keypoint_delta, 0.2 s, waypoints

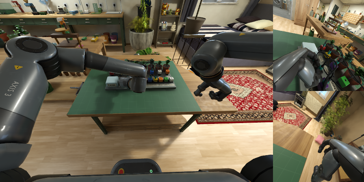R 329 334 271, 0 100 -1, 98 0 -18, 28, tips 17 16 108, 27 77 109, 6 44 75, -13 40 67. L -60 415 498, 18 55 82, 98 -17 -10, 0, tips 17 -35 109, 25 -56 107, 6 -45 63, -14 -43 56. Base. Head -1 47. Camera 472, 0 73 68, 100 0 0

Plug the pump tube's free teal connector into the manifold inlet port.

R500501502495499501504499499t500500500i500500500m500500500r500500500 L499506501500503498500502498t506471479i498523483m500500500r500500500 B500500500
